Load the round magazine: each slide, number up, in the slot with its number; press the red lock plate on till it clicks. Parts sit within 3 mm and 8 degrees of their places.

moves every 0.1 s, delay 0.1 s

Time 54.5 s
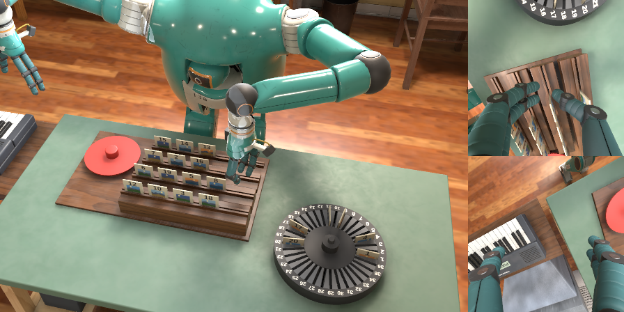C545 R353712535500600500580500440126t500425646i512574647m488574647e355675607 L504728463501600500452500412019t500518645i512482647m488482646e577668484

L466501510499480501500
L478502507499486500500
L489503504500492500500
L496501501
hold
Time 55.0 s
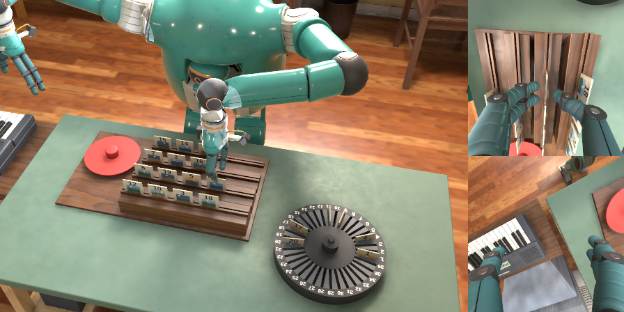C545 R353712535500600500580500441126t500425646i512574647m488574647e355674607 L491729467501600499478499403019t500518645i512482647m488482646e564667480

hold
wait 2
L501508499t500495500i500505500m500504500
L501516499500501501500
L501518500t500495500i500505500m500504500
L501513500500500500500t500495500i500505500m500505500
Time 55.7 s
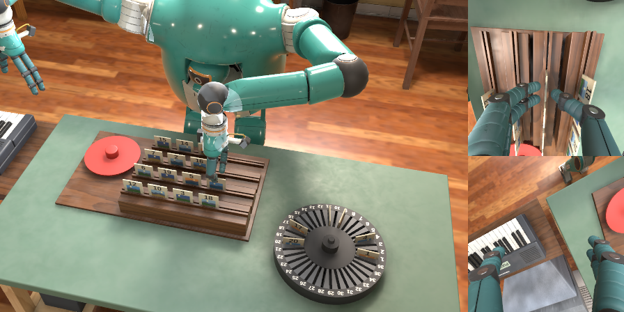C545 R353712536500600500580500441126t500425646i512574647m488574647e355674607 L491734467500600499477499403012t500514645i512486647m488485646e564670480

L500507500t500495500i500505500
Lt500495500i500505500m500504500
Lt500495500i500505500m500505500
L500498500t500495500i500505500m500505500
L500492500t500500499i500501500m500505500
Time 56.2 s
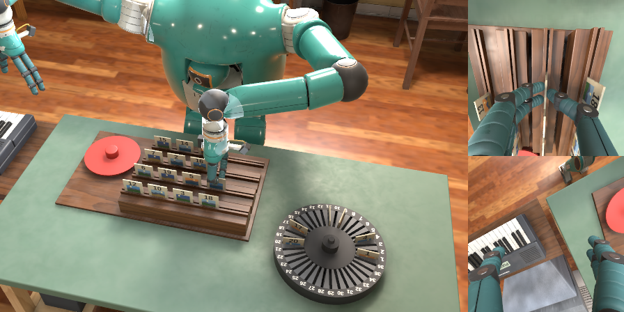C545 R353712536500600500580500441126t500425646i512574647m488574647e355674607 L491736467500600499477499403001t500509646i512491647m488490647e564671479

L502486499500499500500t500493497i500506497m500504498
L513485496501495501500t500480489i500516492m500514493
L526487492501490502500t500469481i500523487m500521488
L543492488502483503500t500468478i500525486m500524486
L555496485502478504500i500526485m500525485e552496522
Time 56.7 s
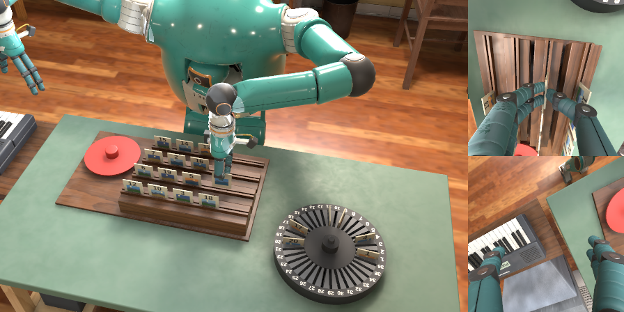C545 R353712536500600500580500441126t500425646i512574647m488574647e355674607 L499730464498600500487500401000t500506645i512493646m488492646e575668483

L562499483502475505500
L563499482501474505500m500525486
L563501483501475505500t500470479
L563500483500475505500
L563500483499475505500
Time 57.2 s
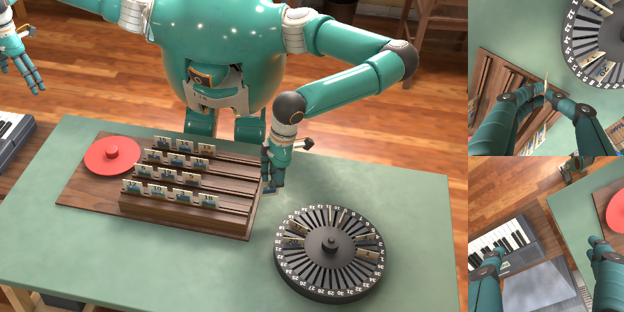C545 R353712535500600500580500441126t500425646i512574647m488574647e355674607 L528729456489599500529503404000t500506645i512493646m488493646e597668496

L562500483499475504500
L562500483499475504500
L559500484498476504500
L550500487498480503500
L538501490498484502500
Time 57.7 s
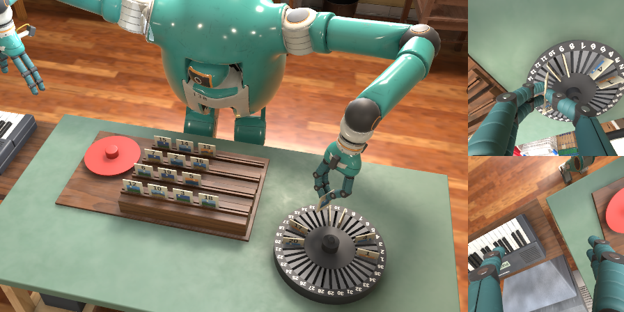C545 R353712536500600500580500441126t500425646i512574647m488574647e355674607 L561729447482598491568506427000t500506645i512493646m488493646e613669514

L523503494499490501500
L512504496499495501500
L505503499
hold
hold
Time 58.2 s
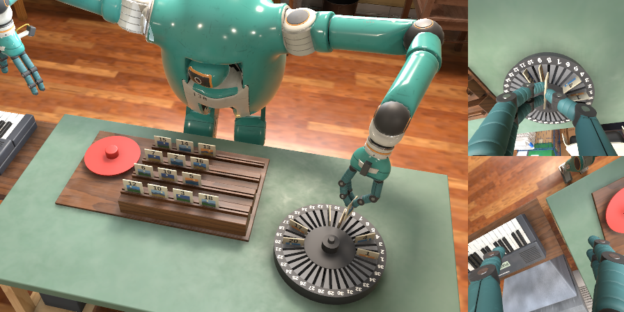C545 R353712536500600500580500440126t500425646i512574647m488574647e355674607 L573730444480597486579507439000t500506645i512493646m488493646e617669519

hold
hold
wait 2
L499508500
L499517500500499499500
L500518501
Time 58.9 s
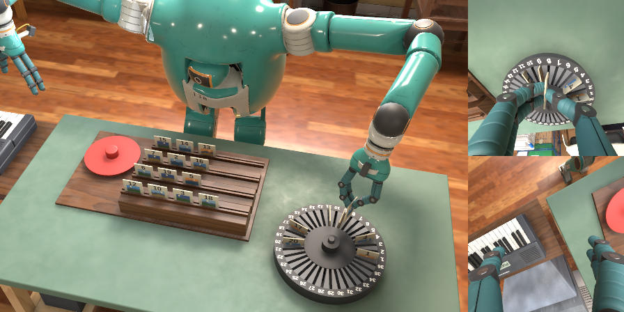C545 R353712536500600500580500441126t500425646i512574647m488574647e355674607 L573733444481597485579507439000t500506645i512493646m488493646e617669519

L500513501
L501509501501500499500
L501507501502500498500e497498496
L499507499506500496500
L496506496509500494500
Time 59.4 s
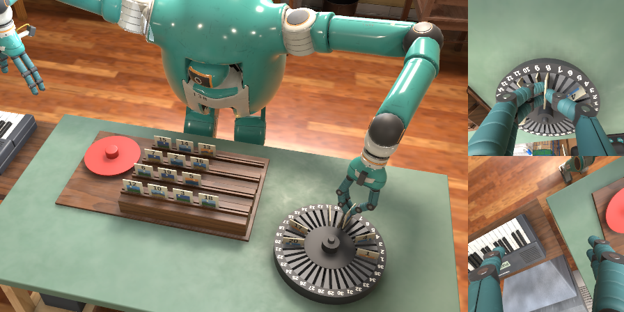C545 R353712536500600500580500441126t500425646i512574647m488574647e355674607 L573739445485598489580506440000t500506645i512493646m488493646e615670516

L495508494511500492500
L496507494511500492500
L497504496507500495500
hold
L500500501500500499500
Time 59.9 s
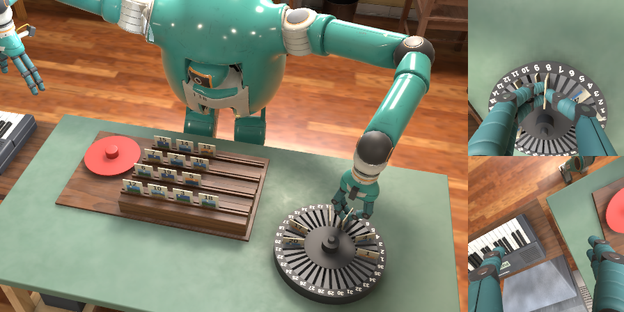C545 R353712535500600501580500440126t500425646i512574647m488574647e355674607 L571742442495600504580507441000t500506645i512493646m488493646e608672506

hold
L500500500
hold
Lt500477486i500521489m500520489
Lt500492496i500507497m500507497
Lt500501500i500499500m500499500
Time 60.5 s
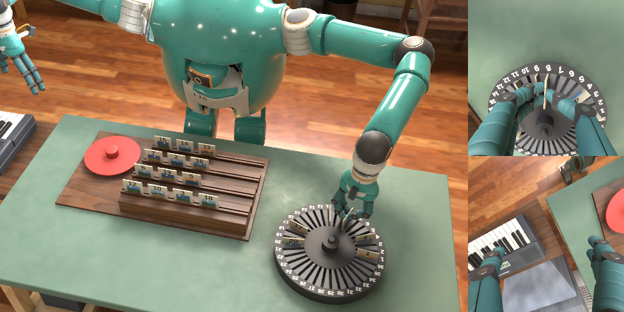C545 R353712536500600500580500441126t500425646i512574647m488574647e355674607 L571742443495600504581506441000t500506645i512493646m488493646e608672506

Lt500502500i500498500m500498500
Lt500503500i500497500m500497500
Lt500503500i500496500m500496500
Lt500510500i500491500m500491500
Li500493500m500492500
